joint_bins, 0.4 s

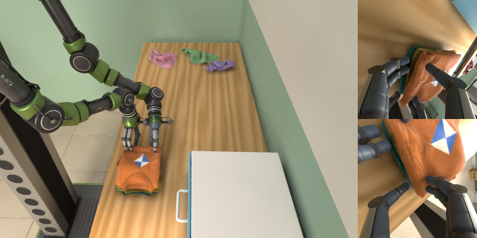R joints -53 10 64 -8 -64 161, 356 48 839, 0 -56 -83, -32 -78 53, 33, tips 0 -25 145, 12 25 146, -12 24 146. L joints 1 8 51 80 -78 67, 459 42 838, 0 -58 -81, 18 -80 57, 32, tips 0 25 145, 12 -24 146, -12 -24 147. Torso joints 812. Base. Camera 608 -779 1765, -3 74 -67, 100 3 -1

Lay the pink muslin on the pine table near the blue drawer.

124 132 131 132 127 129 65 128 128 128 128 128 128 128 128 128 139 122 145 116 119 138 64 128 128 128 128 128 128 128 128 128 128 128 128 128
